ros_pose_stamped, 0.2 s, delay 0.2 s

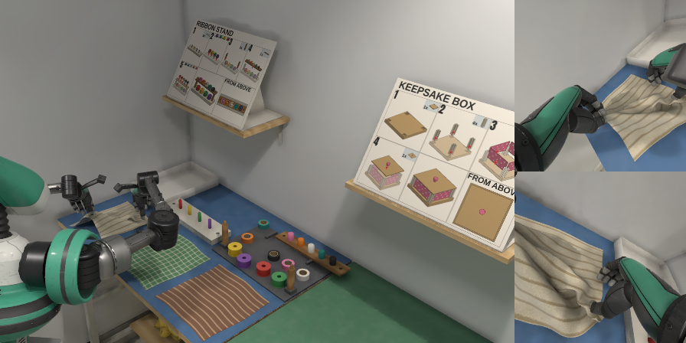R 734 -184 16, -1 1 -100, 88 47 0, 46, tips 15 17 124, 21 77 126, 4 78 125, -12 78 122, -27 79 109. L 628 -38 80, 18 -17 -97, -90 -42 -10, 0, tips 15 -44 124, 21 -58 125, 4 -56 125, -13 -52 122, -27 -54 109. Base. Camera -1042 -759 1165, 88 7 -47, 8 -100 1
right_pose: {position: {x: 0.7340, y: -0.1842, z: 0.0160}, orientation: {x: -0.513, y: -0.859, z: -0.003, w: 0.008}}
right_gripper: {position: 0.0458}
right_thumb: {thumb_x: 0.0145, thumb_y: 0.0166, thumb_z: 0.1243}
right_index: {index_x: 0.0209, index_y: 0.0772, index_z: 0.1255}
right_middle: {middle_x: 0.0040, middle_y: 0.0776, middle_z: 0.1253}
right_ring: {ring_x: -0.0123, ring_y: 0.0776, ring_z: 0.1219}
right_little: {little_x: -0.0271, little_y: 0.0792, little_z: 0.1089}
left_pose: {position: {x: 0.6285, y: -0.0381, z: 0.0802}, orientation: {x: 0.835, y: -0.536, z: 0.122, w: 0.021}}
left_gripper: {position: 0.0000}
left_thumb: {thumb_x: 0.0146, thumb_y: -0.0436, thumb_z: 0.1241}
left_index: {index_x: 0.0207, index_y: -0.0579, index_z: 0.1245}
left_middle: {middle_x: 0.0044, middle_y: -0.0557, middle_z: 0.1250}
left_ring: {ring_x: -0.0126, ring_y: -0.0522, ring_z: 0.1216}
left_little: {little_x: -0.0273, little_y: -0.0541, little_z: 0.1094}
base: {forward: 0.0000, left: 0.0000, turn_left: 0.000}

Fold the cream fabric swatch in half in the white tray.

right_pose: {position: {x: 0.7338, y: -0.1847, z: 0.0108}, orientation: {x: -0.513, y: -0.858, z: -0.002, w: 0.008}}
right_gripper: {position: 0.0347}
right_thumb: {thumb_x: 0.0154, thumb_y: 0.0226, thumb_z: 0.1243}
right_index: {index_x: 0.0209, index_y: 0.0722, index_z: 0.1255}
right_middle: {middle_x: 0.0040, middle_y: 0.0726, middle_z: 0.1253}
right_ring: {ring_x: -0.0123, ring_y: 0.0726, ring_z: 0.1219}
right_little: {little_x: -0.0271, little_y: 0.0733, little_z: 0.1089}
left_pose: {position: {x: 0.6291, y: -0.0385, z: 0.0795}, orientation: {x: 0.835, y: -0.536, z: 0.122, w: 0.021}}
left_gripper: {position: 0.0005}
left_thumb: {thumb_x: 0.0196, thumb_y: -0.0753, thumb_z: 0.1068}
left_index: {index_x: 0.0200, index_y: -0.0421, index_z: 0.1178}
left_middle: {middle_x: 0.0044, middle_y: -0.0470, middle_z: 0.1210}
left_ring: {ring_x: -0.0126, ring_y: -0.0521, ring_z: 0.1216}
left_little: {little_x: -0.0272, little_y: -0.0540, little_z: 0.1094}
